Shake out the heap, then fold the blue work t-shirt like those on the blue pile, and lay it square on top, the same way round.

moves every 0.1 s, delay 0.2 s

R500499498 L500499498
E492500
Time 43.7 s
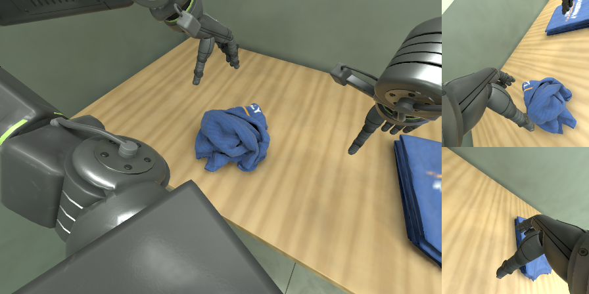C552 R568573315500600500579500562081t513490603i518589604m503590605r489590602l476588586e580503236 L498561349500600500421500438081t513510603i518411604m503411605r489410602l476412586e408524312 E552552

E471501
E439502
E405504
E376505
R500500499 E355506
E345506
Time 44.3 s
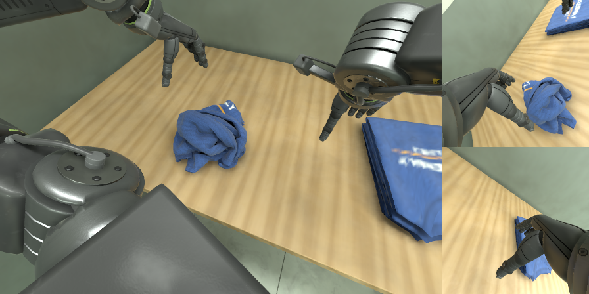C552 R545572330500600500561500579081t513490603i518589604m503590605r489590602l476588586e577503256 L469560345500600500439500421081t513510603i518411604m503411605r489410602l476412586e392524287 E537552

E346506
E359505
E382504
E414503
hold
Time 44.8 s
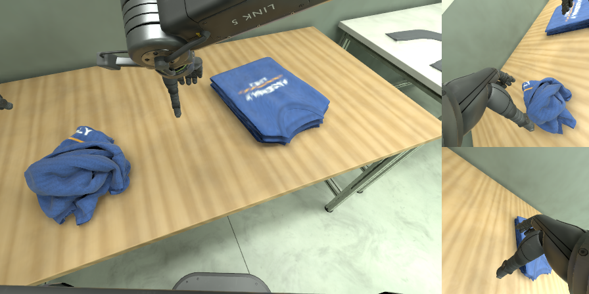C554 R472572336500600500495500600081t513490603i518589604m503590605r489590602l476588586e545502301 L405560299500600500505500400081t513510603i518411604m503411605r489410602l476412586e383524204 E497554

hold
hold
hold
hold
hold
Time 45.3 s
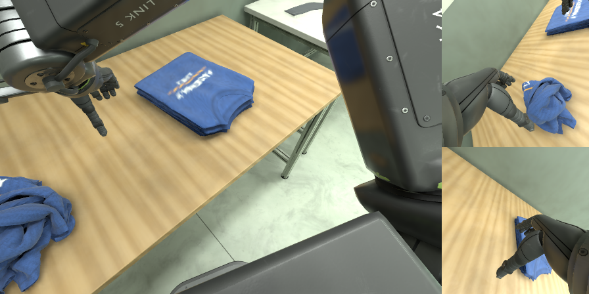C554 R443572324500600500466500594081t513490603i518589604m503590605r489590602l476588586e523502311 L390560268500600500534500406081t513510603i518411604m503411605r489410602l476412586e397524171 E480554

hold
B499501502
B493506512
B483513528
B472521545
B463527559
B458531567
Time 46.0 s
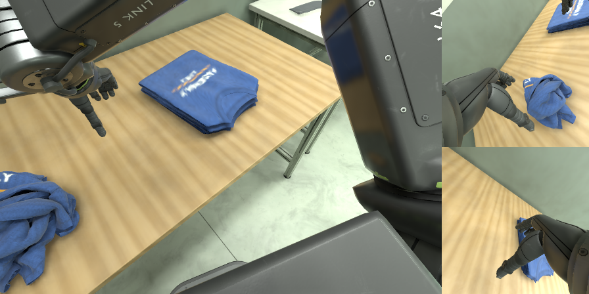C555 R443572323500600499466501594081t513490603i518589604m503590605r489590602l476588586e522502309 L390560267500600499534499406081t513510603i518411604m503411605r489410602l476412586e397524169 E480554

B456532570
B458531568
B463528560
B471522548
B481514531
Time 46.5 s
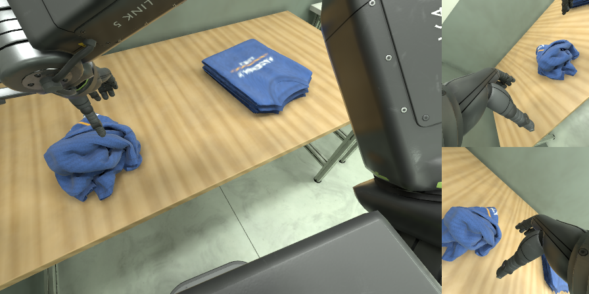C554 R444572324500600500466500594081t513490603i518589604m503590605r489590602l476588586e522502310 L390560268500600500534500406081t513510603i518411604m503411605r489410602l476412586e398524168 E480554

hold
hold
hold
hold
hold
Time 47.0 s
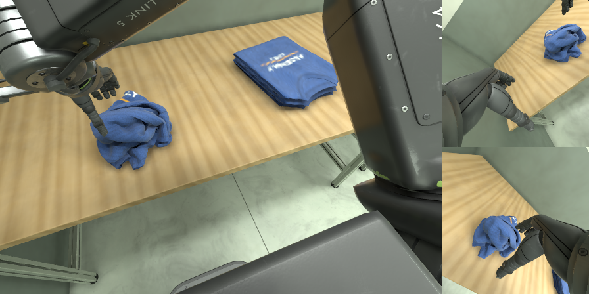C554 R444572324500600500466500594081t513490603i518589604m503590605r489590602l476588586e524502312 L391560269500600500534500406081t513510603i518411604m503411605r489410602l476412586e398524173 E480554

hold
hold
hold
hold
hold
